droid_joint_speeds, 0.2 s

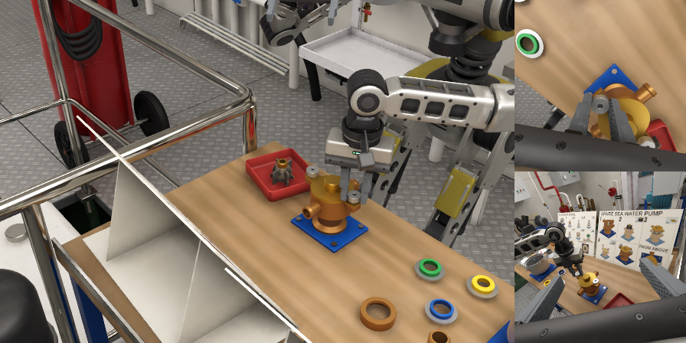R joints 40 36 -16 142 -128 78 24, 423 -97 339, 73 61 -29, 64 -77 -1, 110. L joints 78 32 -74 77 -102 96 77, 532 180 114, 0 0 -100, 56 -83 0, 25. Torso joints 392. Base. Camera 1190 721 777, -50 -63 -59, -78 63 -1

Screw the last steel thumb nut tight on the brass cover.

[0.00, 0.00, 0.00, 0.00, 0.00, 0.00, 0.00, 0.00, 0.07, 0.01, -0.11, -0.01, 0.08, -0.06, -2.07, 1.00, 0.000, 0.000, 0.000, 0.00]
